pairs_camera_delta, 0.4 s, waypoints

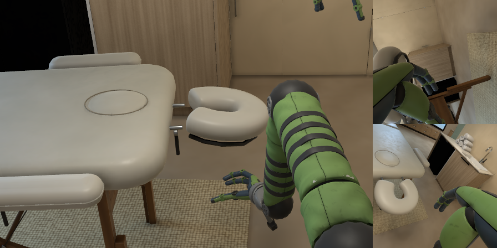R 407 -300 1433, 8 87 48, -59 -35 73, 118, tips 15 -28 141, 23 110 144, 6 110 144. L 105 198 1599, -81 14 57, -45 49 -75, 85, tips 15 9 143, 23 -91 144, 6 -91 144. Camera 1483, -8 -87 -48

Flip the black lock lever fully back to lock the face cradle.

done
